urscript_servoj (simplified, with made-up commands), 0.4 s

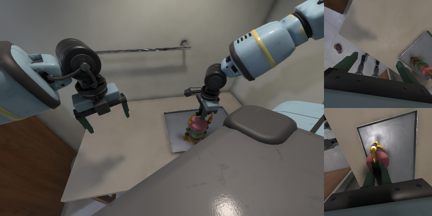R joints -9 133 -6 127 107 -41 -29, 335 -400 981, 0 0 -100, 91 -42 0, 17. L joints 111 8 -84 90 -84 96 -97, 431 -32 1092, 0 0 -100, 0 -100 0, 110. Torso joints 485. Base. Camera 125 -44 1409, 59 -38 -71, -54 -84 0
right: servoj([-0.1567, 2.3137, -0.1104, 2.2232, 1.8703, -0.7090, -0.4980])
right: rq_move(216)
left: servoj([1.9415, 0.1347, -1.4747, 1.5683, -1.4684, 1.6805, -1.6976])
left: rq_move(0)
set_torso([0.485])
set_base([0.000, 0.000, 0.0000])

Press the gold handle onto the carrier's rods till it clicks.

right: servoj([-0.1845, 2.3121, -0.1061, 2.2179, 1.8499, -0.6946, -0.4850])
right: rq_move(124)
left: servoj([1.9397, 0.1343, -1.4757, 1.5668, -1.4688, 1.6798, -1.6988])
set_base([0.000, 0.000, 0.0001])
